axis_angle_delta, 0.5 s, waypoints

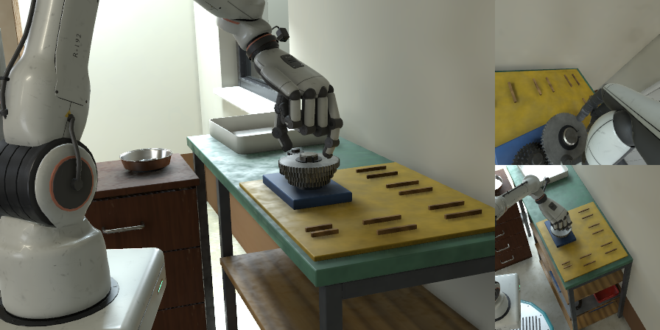R 444 383 113, 0 2 -100, 77 -63 -1, 48, tips 21 19 175, 21 115 177, 9 62 106, -14 57 94, -30 55 84. Camera 376 -821 399, -4 97 -26, 100 3 -5

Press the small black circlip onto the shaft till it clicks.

position: -2.0 1.8 5.7; rotation: -0.98 0.15 0.16 0.2; gripper: 6.1; thumb: 0.0 -0.9 0.2; index: 0.0 0.8 0.1; middle: 0.0 0.0 0.0; ring: 0.0 0.0 -0.1; little: 0.0 0.0 -0.1
